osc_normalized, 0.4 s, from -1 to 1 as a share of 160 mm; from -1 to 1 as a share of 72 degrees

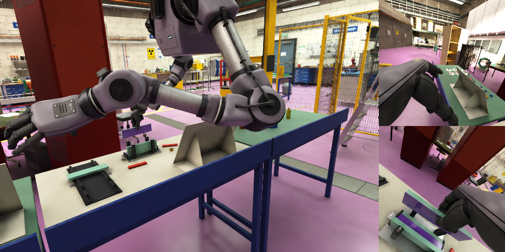R 147 -542 181, 1 -2 -100, 33 -94 2, 6, tips 15 36 123, 21 57 125, 5 56 125, -12 42 56, -28 40 51. L 459 262 427, 40 -63 -66, -92 -32 -24, 96, tips 15 12 123, 26 -105 124, 5 -106 125, -16 -106 122, -40 -102 103. Base. Camera 336 831 569, -35 -89 -28, -92 38 -4

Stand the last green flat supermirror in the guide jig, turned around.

[-0.027, -0.033, -0.003, 0.004, -0.003, -0.038, 1.00, 0.000, 0.000, 0.000, 0.000, 0.000, 0.000, 0.000, 0.000, 0.000, 0.000, 0.000, 0.000, 0.000, 0.000, 0.000, 0.000, 0.000, 0.000, 0.000, 0.000, 0.000, -1.00, 0.000, 0.000, 0.000, 0.000, 0.000, 0.000, 0.000, 0.000, 0.000, 0.000, 0.000, 0.000, 0.000, 0.000, 0.000, 0.000, 0.000, 0.000]
